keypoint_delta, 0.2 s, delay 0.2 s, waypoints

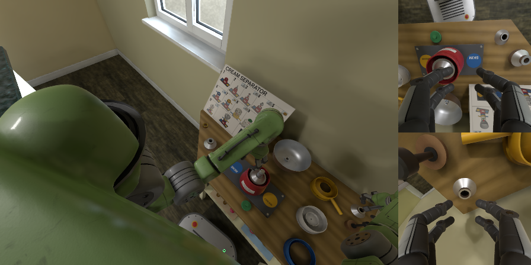R 757 760 114, 34 94 5, -14 0 99, 42, tips 18 -29 147, 18 29 147, -18 29 147, -18 -29 147. L 214 630 288, 2 100 -1, -61 2 79, 42, tips 18 29 146, 18 -29 147, -18 -28 147, -18 29 147. Base. Camera 1588, 0 83 56, 100 0 0

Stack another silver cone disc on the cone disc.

R501500500500500495499500504t500500500i500500500m500500500r500500500 L426559536503500497497500503t500501500i500500500m500500500r500500500 B500500500
